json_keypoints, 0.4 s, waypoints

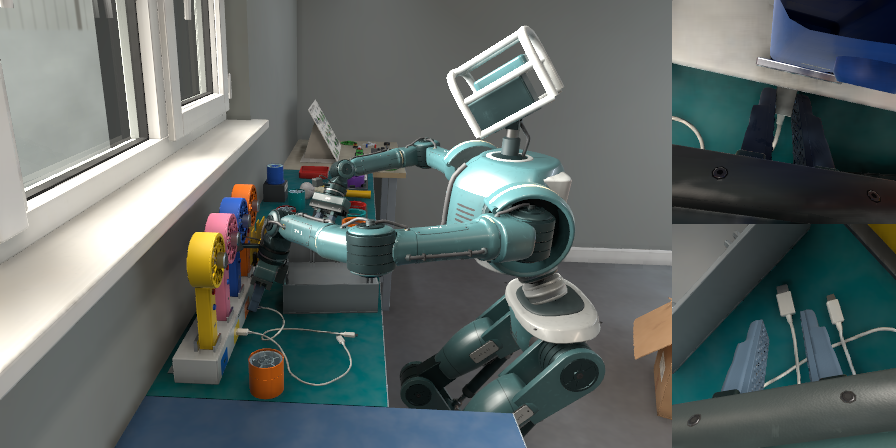R 464 -301 62, 30 50 -81, 87 -50 1, 28. L 598 79 33, 33 -1 -94, -3 -100 0, 15. Base. Camera 401 1183 631, 1 -94 -34, -100 -2 2
{"right": {"points": [427.9, -360.5, 160.0, 443.1, -288.8, 62.0, 484.6, -312.8, 62.6]}, "left": {"points": [557.9, 80.1, 146.2, 597.1, 61.5, 32.9, 598.0, 96.2, 32.9]}, "base": [0.0, 0.0, 0.000]}

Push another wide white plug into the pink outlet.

{"right": {"points": [461.3, -312.5, 128.5, 459.4, -266.3, 15.2, 501.8, -288.8, 15.5]}, "left": {"points": [556.3, 79.7, 147.0, 596.2, 68.0, 33.9, 596.7, 88.0, 33.8]}, "base": [-0.1, 0.0, 0.000]}
